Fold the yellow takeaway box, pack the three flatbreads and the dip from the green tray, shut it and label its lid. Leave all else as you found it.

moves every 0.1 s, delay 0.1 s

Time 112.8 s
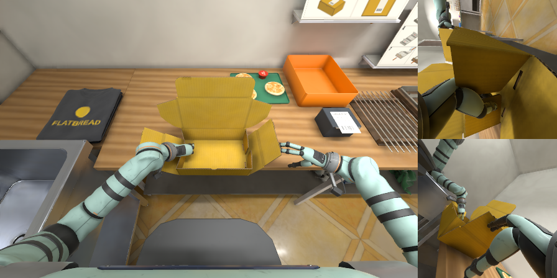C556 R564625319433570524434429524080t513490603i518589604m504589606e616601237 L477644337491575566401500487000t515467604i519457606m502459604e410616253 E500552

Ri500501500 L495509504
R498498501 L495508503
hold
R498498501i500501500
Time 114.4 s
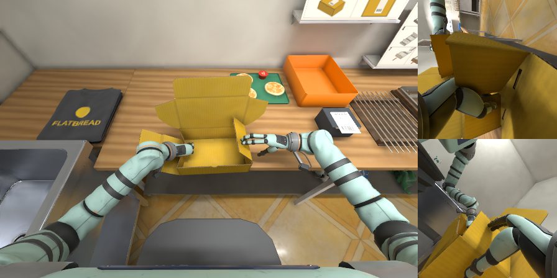C556 R536628326430571508429430508080t513490603i518590604m504591605e605607255 L476645337491575565401499487000t515466603i517456606m502459604e410616253 E500552

R487528502499496493500m499498500
R491522502500496493500i500498501
R496510501500498496500m500497500
Rm500497501
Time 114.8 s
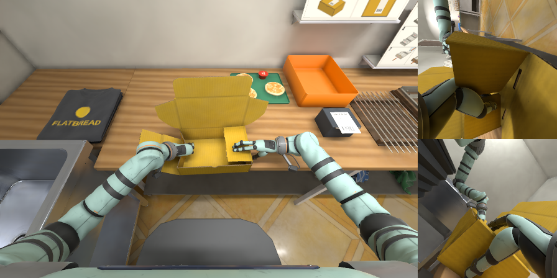C556 R533637326435576504424435504080t513490603i518590604m503591605e601608259 L477645337491575565401499487000t515466603i517456606m502459604e410616253 E500552

Ri500498501
Rm500497501
R497500501500500497500t500504501i500499500m500498500
R494501502501499493500m500499500
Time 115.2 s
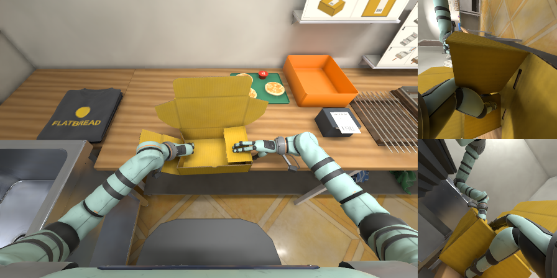C556 R533637326436577504423436505080t513490603i518589604m503590605e601608259 L476645337491575565401499487000t515466603i517456606m502459604e410616253 E500552

R492502503502498490500t500505501
R491502504502499489500t500507501
R492502504502501489500t500506500e506493508
R495502504503501489500t500503500
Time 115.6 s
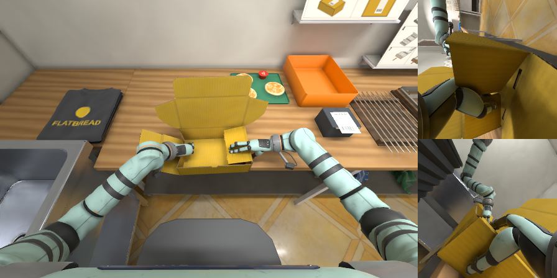C556 R530639327449586506414448502080t513496604i518587605m503589605e603606262 L477645337491575565401499487000t515466603i517456606m502459604e410616253 E500552

R498502504503500490500t499507502i500495502m500496501
R498501505503500490500
R498502505503500490500t499506501i500494502m500496501
R498502504503500490500i499495501
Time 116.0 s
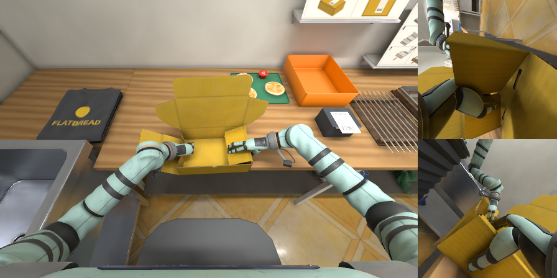C556 R531640328462592510408462499073t513500606i518585606m503586606e605603265 L476645337491575565401499487000t515466603i517456606m502459604e410616253 E500552

R498501504503500490500
R498501505503500489500
R499502505503500490500t500502500
R500502504503499493500m500499500
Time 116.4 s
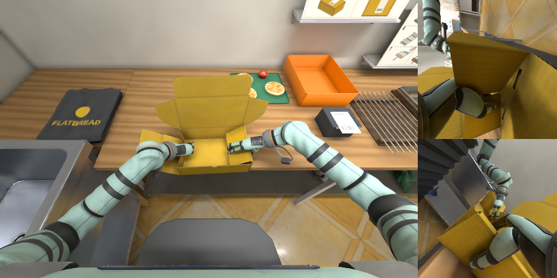C556 R531641330476596515403476498068t513503606i518583606m503585606e605600268 L477645337491575565401499487000t515466603i517456606m502459604e410616253 E500552

R500501504503499494500t500502500
R501501504503499494500
R501501504503499495500t500502500i500497501m500499500
R500501503502500497500
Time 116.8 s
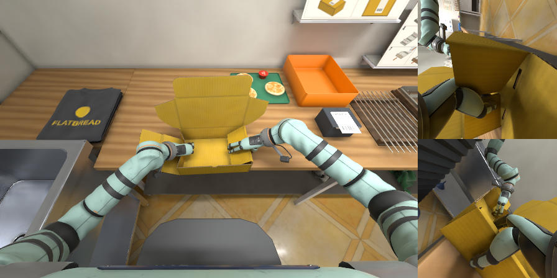C556 R532641332483597519401484495067t513504606i518583606m503584606e605599270 L477645337491575565401499487000t515466603i517456606m502459604e410616253 E500552

hold
hold
R499499501 L499499501500500500500
hold
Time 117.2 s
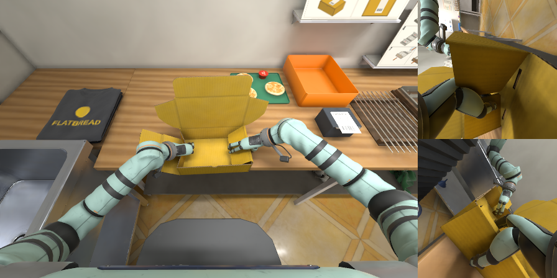C556 R532642332484597520401484495065t513505606i518583606m503584606e606599270 L477644337491577564401499487000t515466603i517456606m502459604e410615253 E500552

hold
L499500499
hold
hold
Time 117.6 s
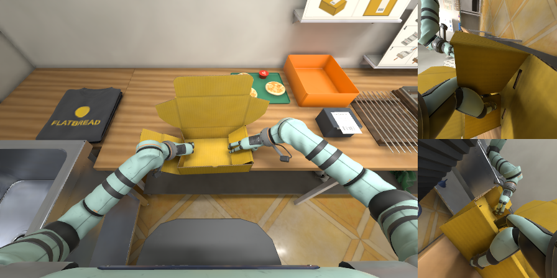C556 R532641331484597520401485495065t513505606i518582606m503584606e606599269 L477644337491576565401499487000t514466603i517456606m502459604e411615252 E500552

hold
R500499497 L499505499503501500500t503473486i498522488m503508495
L498509499505501500500t503469481i497526485m503510493
R500500499502500499500 L497509498504500500500t504468481m502511493
R500501502503499496500 L497509498t503468480
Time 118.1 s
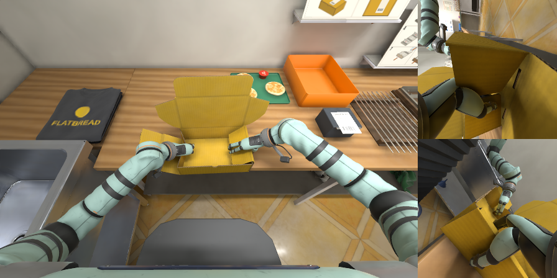C556 R532642331484597521401485495065t513505606i517582606m503584606e606599269 L477644337492574566401500488000t515466603i518457606m505459604e410616252 E500552

R500501503503499495500
R501500503504499495500
R501500502503500494500
R501500501501500494500
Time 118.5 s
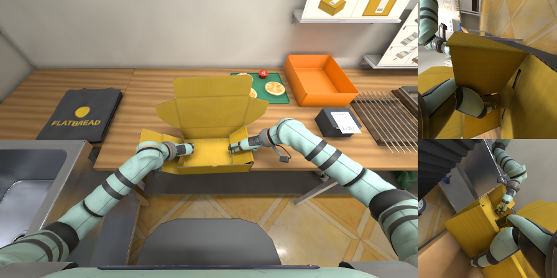C556 R533642332490596526401492493065t513505606i518582606m503584606e606598270 L476644337491575565401500487000t515466603i518457606m503459604e410615252 E500552

R501500501500500494500
R501500500500500495500
R502499500500500497500
R502499500
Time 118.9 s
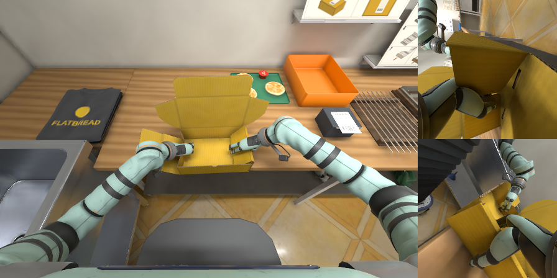C556 R534643333497597526400499493065t513505606i518582606m503584606e606597272 L476644337491575565401500487000t515466603i518457606m503459604e410615252 E500552

R502499500
R502499500
R502499500
R502498500
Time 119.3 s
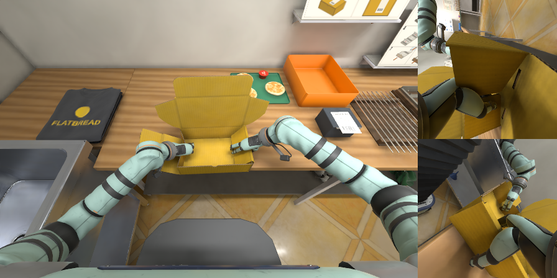C556 R535643333498597526400500493065t513505606i518583606m503584606e607597271 L476644337491575565401500487000t515466603i518457606m503459604e410615252 E500552

hold
R500499499
hold
hold
hold
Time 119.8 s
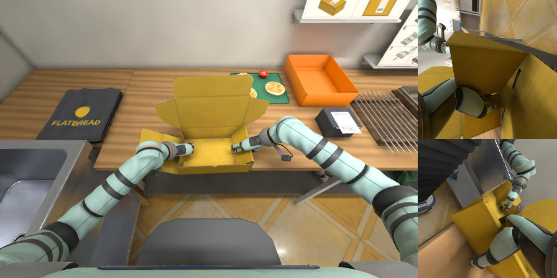C556 R536643333498597526400500493065t513505606i518583606m503584606e607597271 L476644337491575565401500487000t515466603i518457606m503459604e410615252 E500552

hold
R500499500
R501499500
hold
R500498499
hold
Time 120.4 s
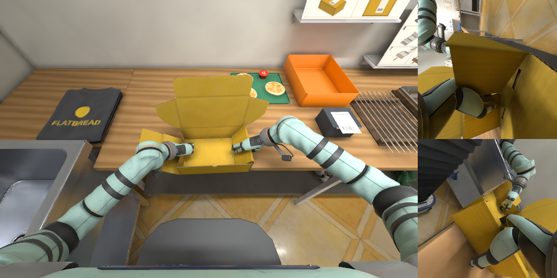C556 R536643333498597526400500493065t513505606i518583606m503584606e607597271 L476644337491575565401500487000t515466603i518457606m503459604e410615252 E500552

R500499500
hold
hold
hold
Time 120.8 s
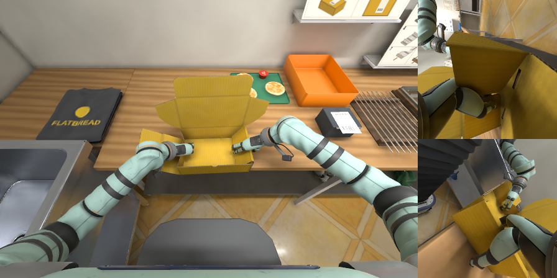C556 R536643333498597526400500493065t513505606i518583606m503584606e607597271 L476644337491575565401500487000t515466603i518457606m503459604e410615252 E500552

hold
R496498499
R494497499
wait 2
R498499500i500498500
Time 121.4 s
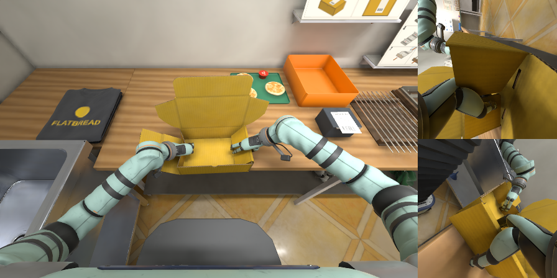C556 R535642333498597526400500493065t513505606i518582606m503584606e607597271 L476644337491575565401500487000t515466603i518457606m503459604e410615252 E500552

hold
hold
Rt500501500i500498500m500499500
hold
hold
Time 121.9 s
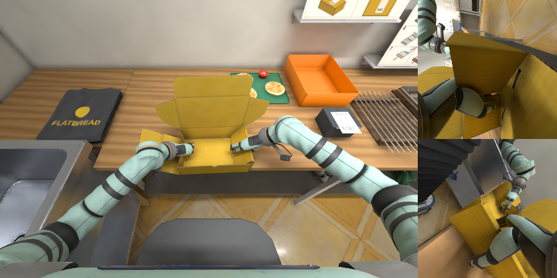C556 R535642333498597526400500493063t513506606i518581606m503582605e607597271 L476644337491575565401500487000t515466603i518457606m503459604e410615252 E500552

Rm500499499
Ri500497500
Rt500501500m500499500
Rt500502499m500499500
Ri500496500
Rm500498500
Rt500503500i500494500m500497500
Rt500504500i500494500m500496500
Rt500504500i500494500m500496500
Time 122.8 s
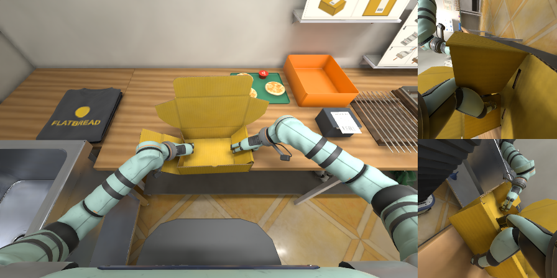C556 R535642333498597526400500493058t513509605i518579605m503580605e607597271 L476644337491575565401500487000t515466603i518457606m503459604e410615252 E500552

R498500500t500504500i500494501m500496500
R497501500t500504499i500493500m500496499
R497502500t500504499
Ri500494500m500497500
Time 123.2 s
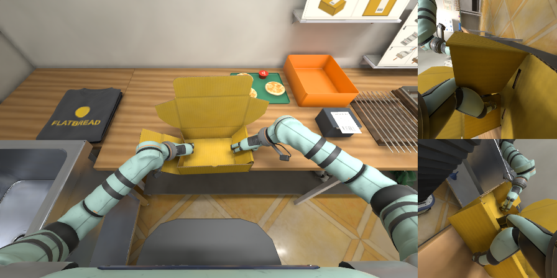C556 R534643333498597526400499493048t513514604i518574606m503575605e606597272 L476644337491575565401500487000t515466603i518457606m503459604e410615252 E500552

R500500499t500504500i500494500m500496501
R502499499t500504500m500496500
R502499500i500495500m500496500
R501499500t500503500i500494500m500497500
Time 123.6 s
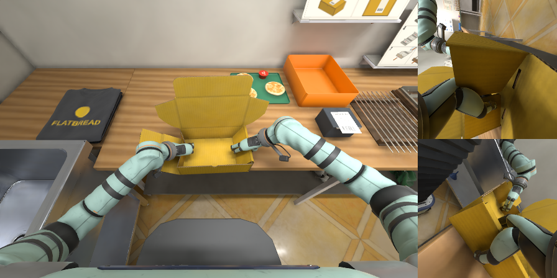C556 R535643333498597526400500493040t513518604i518571606m503571605e606597271 L476644337491575565401500487000t515466603i518457606m503459604e410615252 E500552

R502499500t500503500m500497500
Ri500494500
R502498500t500503499i500493499m500497499
Rt500503499i500493499m500497500
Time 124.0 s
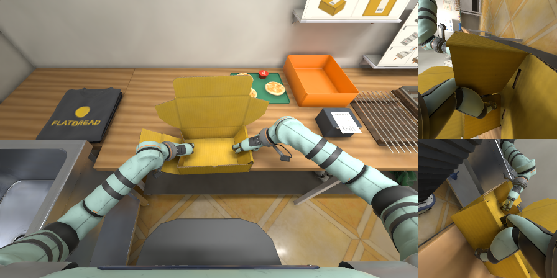C556 R536643333498597526400500493034t513521604i518568606m503568605e607597271 L476644337491575565401500487000t515466603i518457606m503459604e410615252 E500552

R501499500t500505499i500492499m500497500
Rt500505499i500493499m500497500
Rt500506499i500492499m500497500
Rt500506499i500492499m500496500
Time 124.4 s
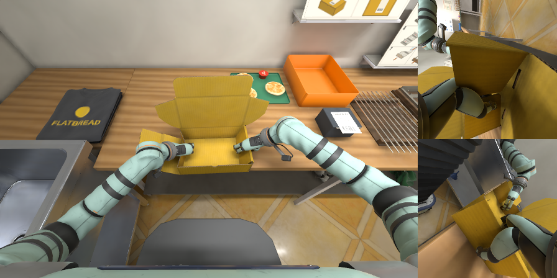C556 R536643333498597526400500493025t513526603i518564605m503564605e607597271 L476644337491575565401500487000t515466603i518457606m503459604e410615252 E500552

Rt501506499i499492499m500496500
Rt501507498i499491498m500496499
Rt501508498i499491498m500496499
Rt501509497i500491498m500496499
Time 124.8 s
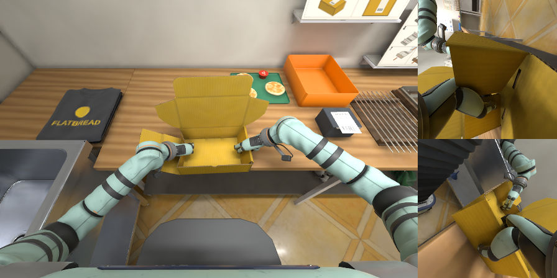C556 R536643333498597526400500493017t513529602i517558605m503560604e607597271 L476644337491575566401500487000t515466603i518457606m503459604e410615252 E500552

Rt501510497
Rt501512496i500492498m500497499
Rt501513496m500497500
Rt501513495i500491498m500497499 L497509499
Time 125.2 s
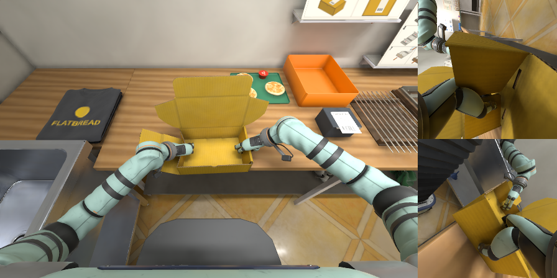C556 R536643333498597526400500493011t514531602i518555604m503556604e607597271 L476644337491575566401500487000t515466603i518457606m503459604e410615252 E500552

R498501499t501514495i500490498m500496500
R499504499t501515494i500489497m500496499
R499506500t501513495i499491497
R499508500t501511496i499493498m500498499
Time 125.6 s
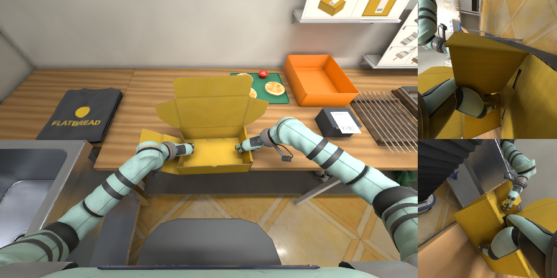C556 R537644333498596526400499493010t513532602i518554604m503555604e607597271 L476645337491575566401500487000t515466603i518457606m503459604e410616253 E500552

R499509500t501509497i500494499m500499500
R499508500t501508497i500495499
R499507500t501507498i500495499m500499500
R499508500i500495499
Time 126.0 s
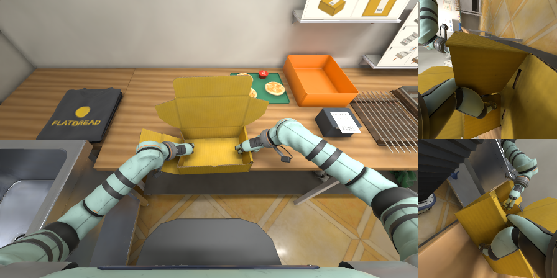C556 R537646333498596526400499493011t512531602i517555605m503555604e606598271 L476645337491575566401500487000t515466603i518457606m503459604e410615253 E500552

R499508500t502506498i500496499m500499500
R500509500t502507498
R500509500t502507498i500495499
R500510500t502507498
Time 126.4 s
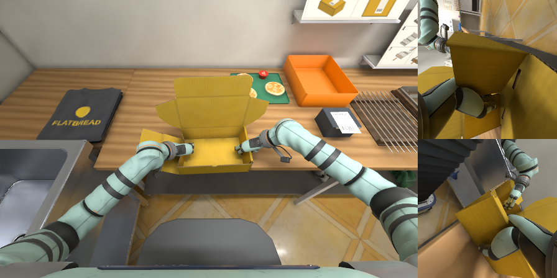C556 R537646333498597526400499494012t512530603i517554604m503555604e606598271 L477645338491575565401500487000t515466603i518457606m503459604e410615253 E500552

hold
Rt502507498i500496499
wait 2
R500500501t503516494i500490497m500497499
R499492502t504527487i499483493m501493497
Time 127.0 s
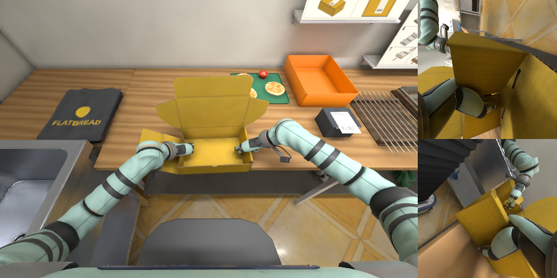C556 R537646333499597525400500494012t512530603i518554605m503555604e606598271 L477644338491575565401500487000t515466603i518457606m503459604e410615253 E500552

R499489502t505531483i499479491m501491496
R499488500501499500500t505531483i499479491m501491497
Rt504530482i501484493
Rt504531482i501483493
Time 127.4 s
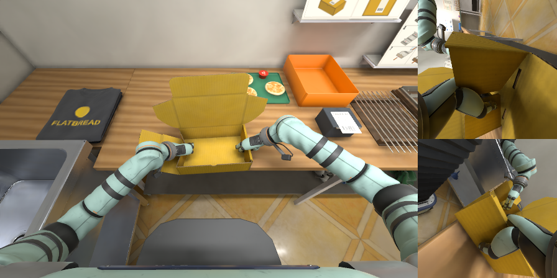C556 R537643333499597526400501493003t514532603i519548603m504549602e607596272 L476644337492575566401500487000t515466603i518457606m503459604e410615252 E500552

Rt503532481m500494498
hold
hold
hold
R499499499500500500500t500527486i492487494m499497499
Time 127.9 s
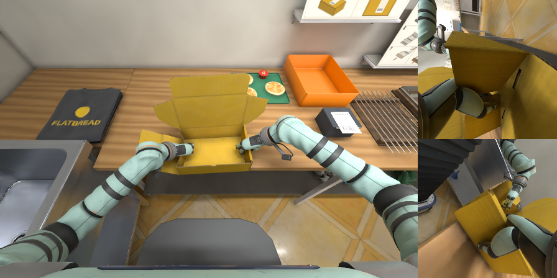C556 R536643333499596526400500493003t515532603i524548604m504549603e607596272 L476644337492575566401500487000t515466603i518457606m503459604e410616252 E500552

R499502500t499521490i493490496m499499500
R499504500t499518492i494492496m499500500
R498505500t500515494i499493497
R498505500t500513495i499495498m501500500
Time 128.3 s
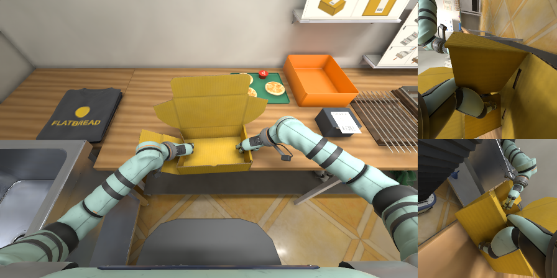C556 R536644333499597526400500494004t513533603i518549604m503550604e606597271 L476644337491575566401500487000t515466603i518457606m503459604e410616252 E500552

R498505500t500512496i499496499 L497509499504501500500
R498506500t500511496i499497499m500501501
R498509500t500510496
R498510500i500498499
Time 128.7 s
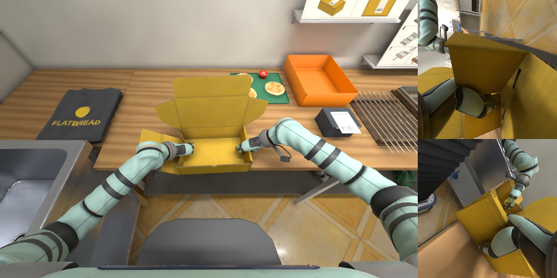C556 R536646334499597526400500494005t512532604i517549604m504551604e606598272 L476645338491575566401500488000t515466603i518457606m503459604e410615253 E500552

R499511500t501509497
R499511500
R499512500
hold
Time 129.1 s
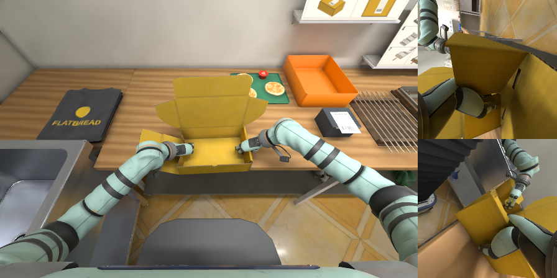C556 R536646334499597525400501494007t512530604i517549603m503551604e606598272 L476645338491575566401500488000t515466603i518457606m503459604e410615253 E500552

hold
Rt502510497
R501511501
Ri500498500
R501505501t503519493i500492498m500497499
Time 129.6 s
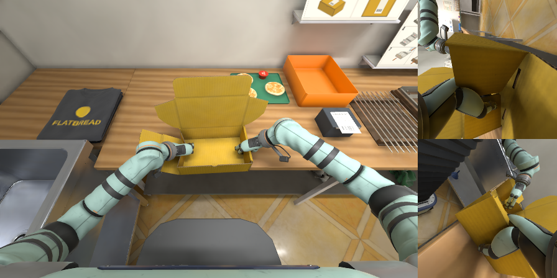C556 R536646334499597525400501494007t512530604i517549604m503551604e606598272 L477645338491575566401500488000t515466603i518457606m503459604e410615253 E500552

R501495501502499501500t505530484i500485493m501493496
R500489501t506533481i499482491m501491496
R499488501502499502500t505533481i498480490m500491496
R500491500
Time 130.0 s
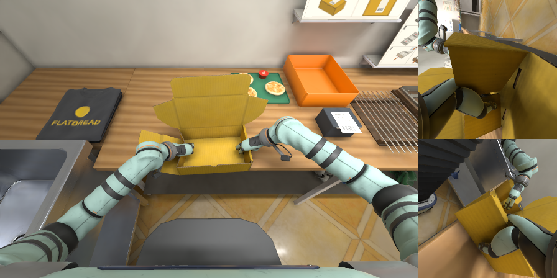C556 R536643333499596526400501493003t513532604i520548604m504549604e607596272 L476644337492575566401500488000t515466603i518457606m503460604e410615252 E500552

R500494500t504533480m500492496
hold
hold
Rt504531483i498482491m500493497
R500500500t502525488i498486494m500495498
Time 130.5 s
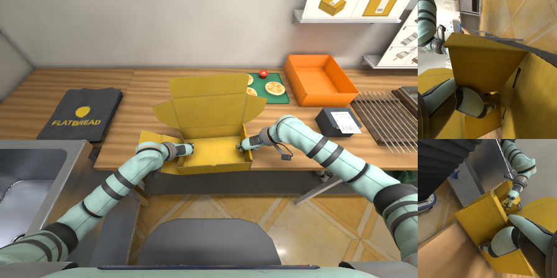C556 R536643333499596526400501493003t513533604i519548604m504549604e607596272 L477644337492574566401500488000t515466603i518457606m503460604e410615252 E500552

R500503500t501520490i499489495m500497498
R500504500t501517493i500491497m500498499
R500504500t501515494i499492497m500498499 L498509500
R500505500t500513495i499493497m500498499
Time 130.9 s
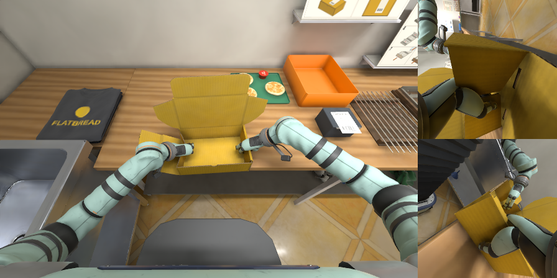C556 R536645333498596526400500493004t513532604i518549605m504550604e607597271 L476644337492575566401500488000t515466603i518457606m503460604e410615252 E500552

R499505500t500512495m500499499
R499507500t500511496i500494498
R500509500t500511496
R500511500i499496498m500500501
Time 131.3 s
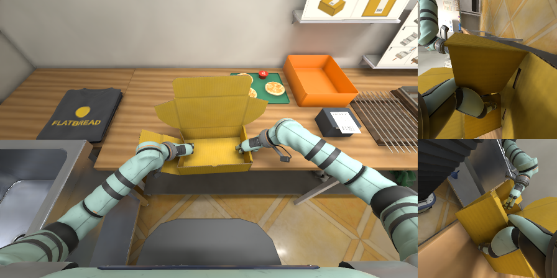C556 R536646334498596527400500493005t512531604i518548604m504550603e606598272 L476645337491575566401500488000t515466603i518457606m503459604e410615253 E500552

R500512500t501511496
R501513501i499497499
R501513501
Rm500500499
hold
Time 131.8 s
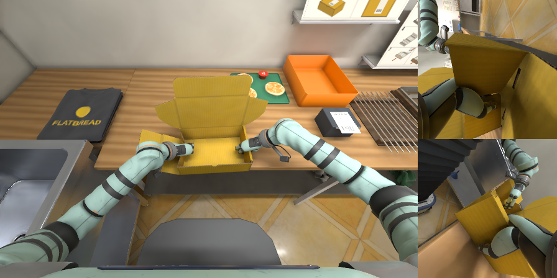C556 R536646334498597526400500493006t512530604i517548604m504550604e606597272 L477645338491575566401500488000t515466603i518457606m503459604e410615254 E500552

hold
Rt502511497
R501514501
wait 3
R502513501t502516494i500494498m500498500
R504513501t503520492i500492497m500497499
hold
R504514501t503520492i500491497m500497499
hold
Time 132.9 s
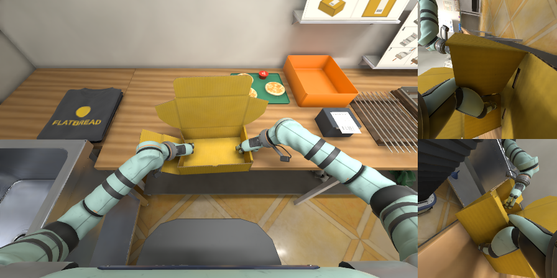C556 R537646334499597526400500494004t512532604i518548604m503549604e607597272 L477645338492575566401500488000t515466603i518457606m503459604e411615254 E500552

R504513501
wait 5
R504514501
hold
hold
R504506501t501511496i500495498m500498499
R504498500t500501500i500499500m500499500
R503495500t500499500i500500499m500501500
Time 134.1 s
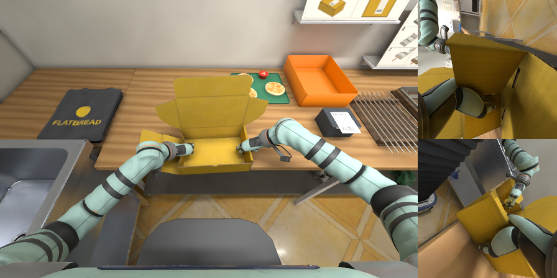C556 R537646334499597526400501493005t512532604i518550605m503550604e608597272 L477644337492575566401500488000t515466603i518457606m503459604e411615253 E500552

R502493500501499502500t500497500i500500499
R501493500t500497500i500500499m500501499
R500494500t500496500i500501500m500501499
R500495500t500490500i500507500m500508499
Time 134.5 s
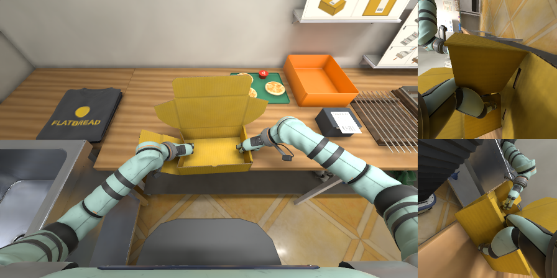C556 R537643333497596526400499493010t512530604i518553605m503553605e608596271 L476644337491575566401500488000t515466603i518457606m503459604e410615252 E500552

R499495500t500485500i499514500m500515500
R498495500i499515499m500516500
R498496500t501492500i499512499m500509500
R498496500i499507499m500501500
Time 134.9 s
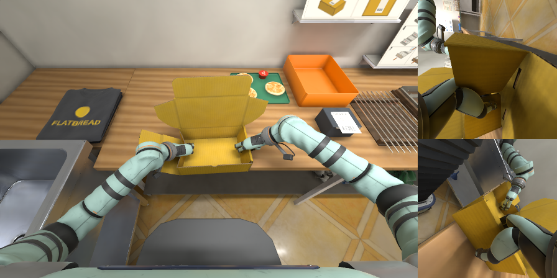C556 R537642333497596527400499493038t512517604i517568605m503568605e608595272 L476644337491575566401500488000t515466603i518457606m503459604e410615252 E500552

R499496500i500502500m500496501
R499497500i500497501m500495501
Ri501493501m500494500
hold
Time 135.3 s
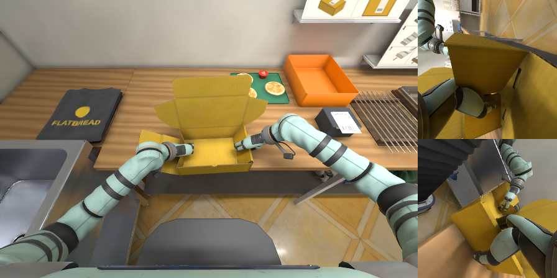C556 R537640333497596527400499492041t513515604i517570605m503568606e608595272 L476645337491575566401500488000t515466603i518457606m503459604e410616252 E500552

Rm500495499
Ri500497500m501496499
Ri500497500
Ri500497500
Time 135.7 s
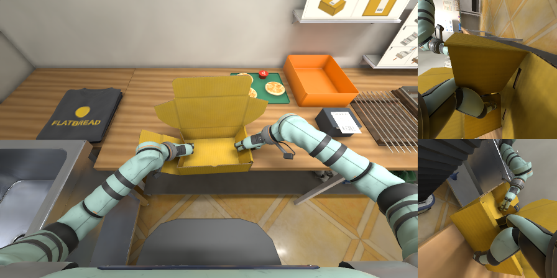C556 R537640333497596527400499492038t513515604i518566605m504564605e608595272 L477645337491575566401500488000t515466603i518457606m503459604e410616252 E500552

Ri500497500
hold
R500500500t500504500i500499500m500499500
R500502500i500500499m499500500
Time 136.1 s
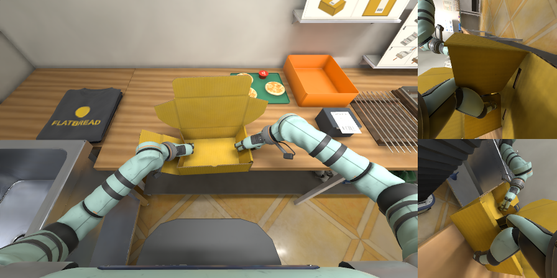C556 R537640333497596527400499492036t513515604i518565605m504563605e608595272 L477645337491575566401500488000t515466603i518457606m503459604e410616252 E500552

R500504500t500504500i500501500
R500505500t500504500
R500504500
R500502501t500503500
